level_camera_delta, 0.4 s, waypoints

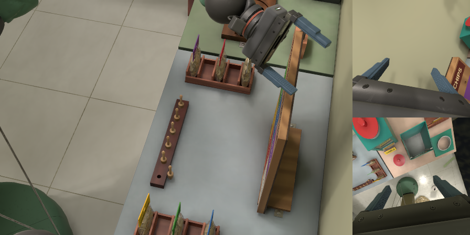R -148 723 173, 0 100 0, -43 0 -90, 110. L 242 736 644, 70 14 -70, -37 91 -19, 110. Base. Camera 1950, 0 81 58, 100 1 0

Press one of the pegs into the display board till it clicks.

R500500500500500500500 L469593564482460576500 B500500500
